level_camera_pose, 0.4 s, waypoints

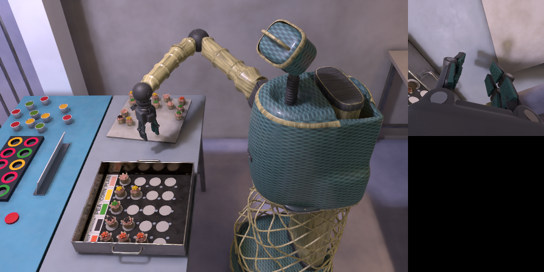R -318 1145 1368, -1 100 -1, 76 2 65, 54. Base. Camera 1261, -3 65 76, 100 5 0
R420786592499600499576502565054 B500500500

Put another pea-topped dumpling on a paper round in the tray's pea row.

R435787620499600499597501525054
